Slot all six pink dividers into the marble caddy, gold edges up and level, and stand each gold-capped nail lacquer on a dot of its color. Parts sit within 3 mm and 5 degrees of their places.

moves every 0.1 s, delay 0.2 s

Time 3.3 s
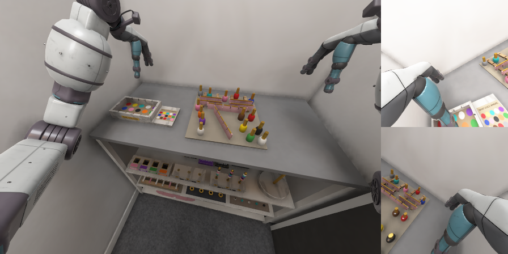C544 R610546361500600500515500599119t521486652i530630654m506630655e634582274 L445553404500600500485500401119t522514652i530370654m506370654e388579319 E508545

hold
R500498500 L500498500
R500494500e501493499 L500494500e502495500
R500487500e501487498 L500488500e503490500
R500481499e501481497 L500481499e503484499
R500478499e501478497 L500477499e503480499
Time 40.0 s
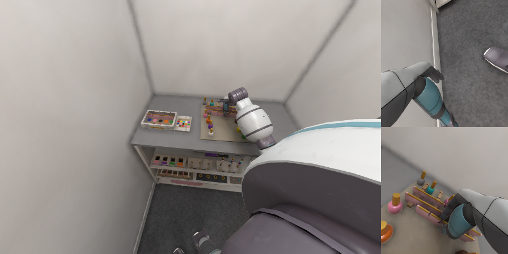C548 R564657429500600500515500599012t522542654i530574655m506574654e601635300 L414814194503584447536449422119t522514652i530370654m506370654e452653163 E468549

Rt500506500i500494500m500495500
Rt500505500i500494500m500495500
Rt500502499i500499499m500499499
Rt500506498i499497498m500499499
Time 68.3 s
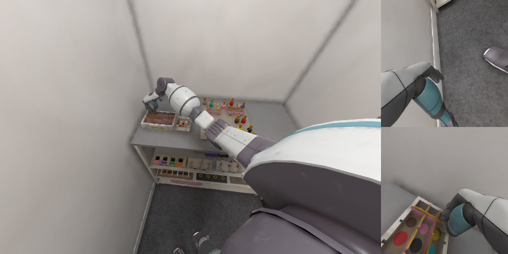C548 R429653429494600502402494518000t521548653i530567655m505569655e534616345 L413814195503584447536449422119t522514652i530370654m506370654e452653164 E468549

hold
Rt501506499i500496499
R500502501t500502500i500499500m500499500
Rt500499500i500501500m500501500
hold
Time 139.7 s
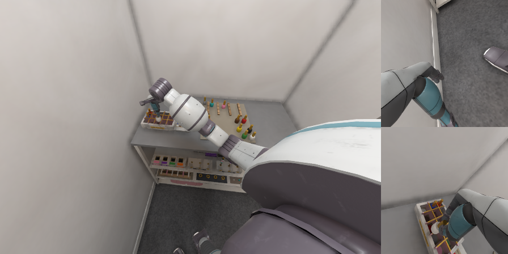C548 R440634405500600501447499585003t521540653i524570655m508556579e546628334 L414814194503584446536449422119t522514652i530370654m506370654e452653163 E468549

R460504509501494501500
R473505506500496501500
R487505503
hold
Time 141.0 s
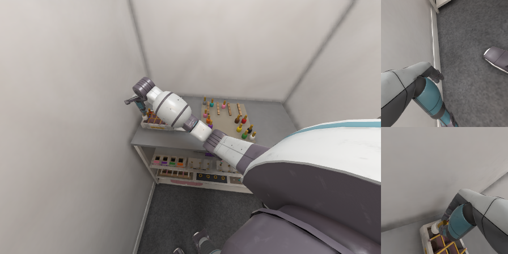C548 R421638409499600501440499580003t521540653i524570655m508556579e532625336 L413814194503584447536449422119t522514652i530370654m506370654e452653163 E468549

R500519500
R500514499
R500508500e503500500
R500505500
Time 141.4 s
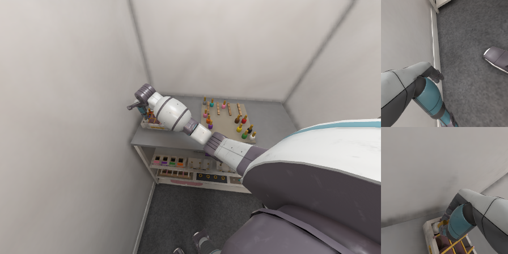C548 R421647409500600501440499580003t521540653i524570655m508556579e532627334 L414814194503584446536449422119t522514652i530370654m506370654e452653163 E468549

hold
hold
hold
hold
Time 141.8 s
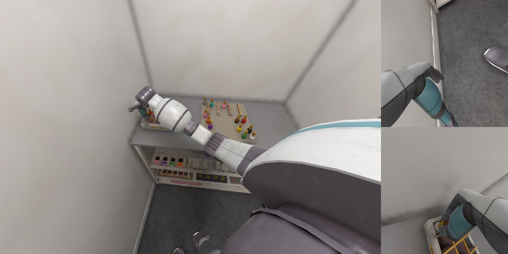C548 R421649409500600501440499580003t521540652i524570655m508556579e533627334 L413814194503584446536449422119t522514652i530370654m506370654e452653164 E468549

Rt502506498i501494498
Rt501500500i500499500
Rt500499500i500501500
hold
Rt500499500i500501500
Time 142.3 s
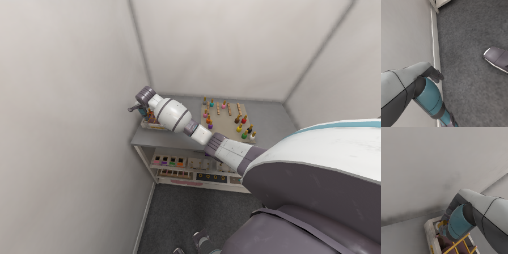C548 R421649409500600501440499580005t521539653i524571655m508556579e533627334 L413814194503584446536449422119t522514652i530370654m506370654e452653163 E468549

R500499500t500499500i500501500
R500495500t500495500i499505500m500500501
R500490500t500491500i498513499m500501504
R500482500i498512500m500499508
R503477500i499508500m500496508
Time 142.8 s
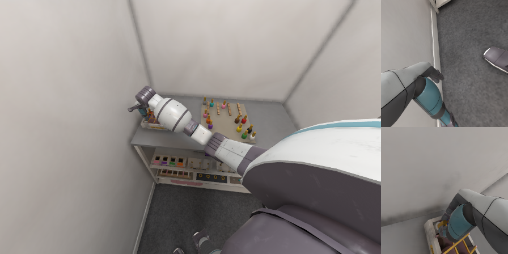C548 R421647409500600501440499580010t521535653i524575655m508556579e533627335 L414814194503584446536449422119t522514652i530370654m506370654e452653163 E468549

R514477499500501500500t501500500m500498508
R529482497500503500500t500502501m500502504
R543487496499504500500m500502504
R551490496499505500500m500500503
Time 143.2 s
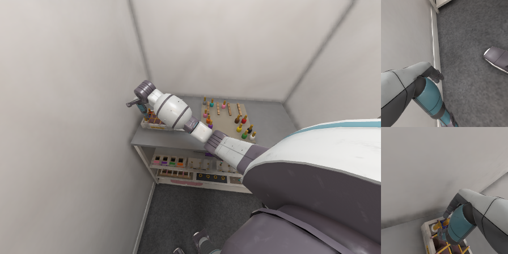C548 R425639409500600501441499581019t521529653i523585655m509553589e537626336 L414814194503584447536449422119t522514652i530370654m506370654e452653164 E468549

R555493496499505500500m500500502
R555495495500505499500m500500502
R555497495500505499500m500500501
R555497495499505499500
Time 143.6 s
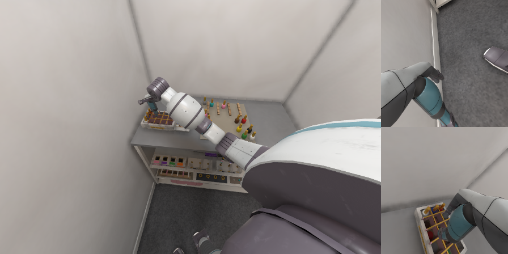C548 R446635407499600501447499585019t521531654i523585655m509555592e554629333 L413814194503584447536449422119t522514652i530370654m506370654e452653163 E468549

R556499495499505499500
R556498496499505499500
R555500495499505500500
R555499495499505500500e546496485
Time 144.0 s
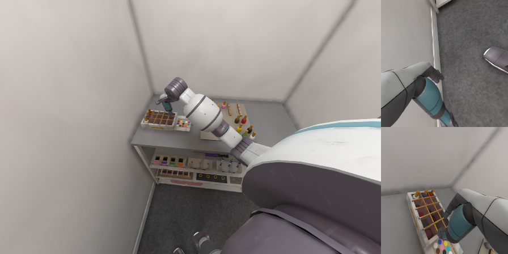C548 R469634404500600501453499588018t521531654i523585655m509554593e573630327 L413814194503584447536449422119t522514652i530370654m506370654e452653163 E468549

R555500495499505499500e547494484
R555500496500505499500
R554501495500505499500
R555501495499506500500
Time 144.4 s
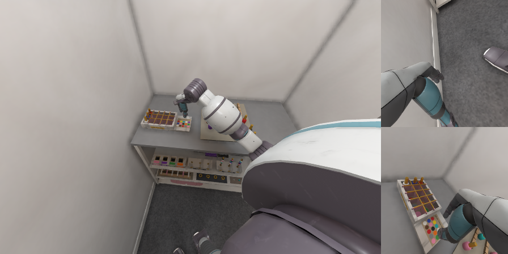C548 R493633402499600500460499592018t521531654i523585655m509554593e593628320 L413814194503584447536449422119t522514652i530370654m506370654e452653163 E468549

R555501495499506500500
R555502495500505499500
R554502495500505499500
R554502496499505499500
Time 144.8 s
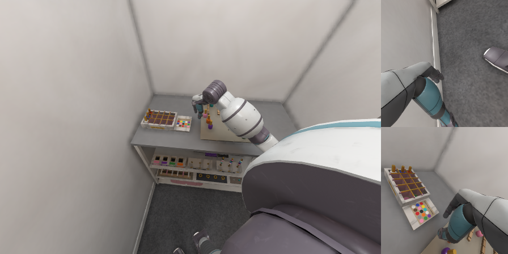C548 R516634400499600500467499594018t521531654i523585655m509554593e610625308 L413814194503584447536449422119t522514652i530370654m506370654e452653163 E468549

R554503496499505500500
R555504496500505500500
R555505495500505499500
R554505494500505499500
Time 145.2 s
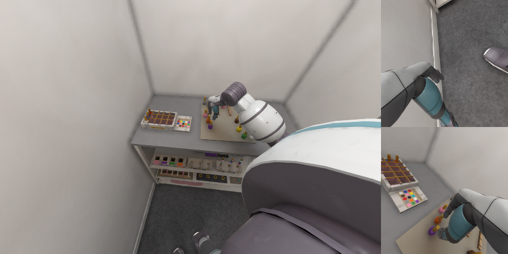C548 R539635398499600500474500597018t521531654i523585655m509554593e624621295 L413814194503584447536449422119t522514652i530370654m506370654e452653163 E468549

R554506495500505499500
R554507495500506499500
R553508496499505499500
R549511496499505500500
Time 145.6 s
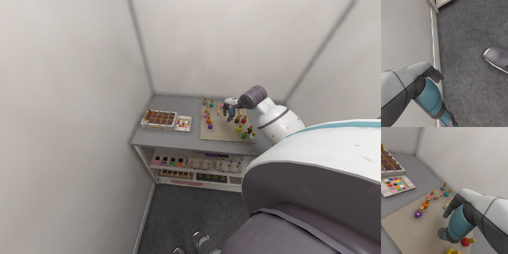C548 R562637395500600500481500598018t521531654i523585655m509554593e631620280 L413814194503584447536449422119t522514652i530370654m506370654e452653163 E468549

R537513497500504500500
R524513498
R512508499500501499500
hold
